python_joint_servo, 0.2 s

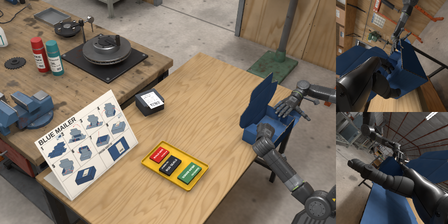R joints 35 27 -25 63 111 -76 -99, 510 -131 797, 16 62 -77, -4 78 62, 96, tips 122 16 46, 24 145 95, 4 153 102, -18 144 98, -41 123 85. L joints 30 24 -15 90 83 -70 -80, 528 111 868, 41 -39 -83, 3 91 -41, 56, tips 15 -8 125, 23 -82 125, 6 -76 125, -10 -40 66, -22 -39 60. Torso joints 282. Base. Camera 208 1316 2093, 43 -60 -68, -81 -59 0
right.servo_j([0.612, 0.463, -0.437, 1.092, 1.941, -1.324, -1.725])
right.gripper.move(0.096)
right.move_thumb(0.122, 0.016, 0.046)
right.move_index(0.024, 0.145, 0.095)
right.move_middle(0.004, 0.153, 0.102)
right.move_ring(-0.018, 0.144, 0.098)
right.move_little(-0.041, 0.123, 0.085)
left.servo_j([0.532, 0.412, -0.270, 1.567, 1.441, -1.217, -1.393])
left.gripper.move(0.056)
left.move_thumb(0.015, -0.008, 0.125)
left.move_index(0.023, -0.082, 0.125)
left.move_middle(0.006, -0.076, 0.125)
left.move_ring(-0.010, -0.040, 0.066)
left.move_little(-0.022, -0.039, 0.060)
torso.move(0.282)
base.move(0.000, 0.000, 0.000)

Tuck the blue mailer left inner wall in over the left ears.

right.servo_j([0.614, 0.466, -0.441, 1.101, 1.932, -1.321, -1.713])
right.move_index(0.025, 0.143, 0.098)
right.move_middle(0.004, 0.154, 0.102)
right.move_ring(-0.017, 0.144, 0.098)
right.move_little(-0.042, 0.123, 0.085)
left.servo_j([0.503, 0.429, -0.316, 1.658, 1.292, -1.150, -1.373])
left.gripper.move(0.045)
left.move_thumb(0.015, -0.015, 0.125)
left.move_index(0.023, -0.078, 0.125)
left.move_middle(0.006, -0.073, 0.124)
left.move_ring(-0.010, -0.040, 0.063)
left.move_little(-0.021, -0.039, 0.058)
